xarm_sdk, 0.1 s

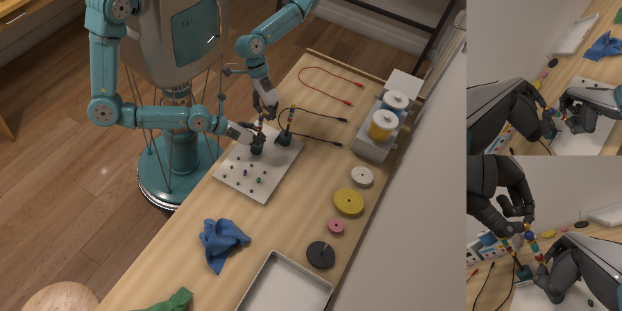R 441 -28 107, 19 84 -50, 98 -22 0, 1, tips 19 34 106, 19 55 108, 6 45 62. L 440 -28 192, 0 1 -100, -99 15 0, 2, tips 19 -34 106, 19 -57 107, 6 -44 68. Base. Camera 891 -759 1133, -36 47 -81, 75 66 5
right.set_servo_cartesian([441.1, -27.5, 106.9, 179.8, -59.9, 77.7])
right.set_gripper_position(7)
right.move_thumb(18.9, 34.5, 106.0)
right.move_index(18.7, 55.2, 107.8)
right.move_middle(6.0, 45.3, 62.3)
left.set_servo_cartesian([439.7, -28.3, 191.8, 179.8, 0.6, -98.6])
left.set_gripper_position(14)
left.move_thumb(18.6, -33.9, 106.0)
left.move_index(18.8, -57.5, 107.4)
left.move_middle(6.2, -43.6, 67.6)
base.move(0.0, 0.0, 0.0)

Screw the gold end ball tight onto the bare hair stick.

right.set_servo_cartesian([440.9, -27.3, 107.3, 179.9, -59.8, 77.6])
right.set_gripper_position(4)
right.move_thumb(20.5, 41.8, 102.2)
right.move_index(20.6, 47.9, 103.8)
left.set_servo_cartesian([440.1, -30.4, 190.8, 179.7, -0.1, -125.6])
left.set_gripper_position(0)
left.move_thumb(18.3, -39.9, 102.5)
left.move_index(19.9, -51.3, 104.2)
left.move_middle(6.2, -43.6, 64.6)
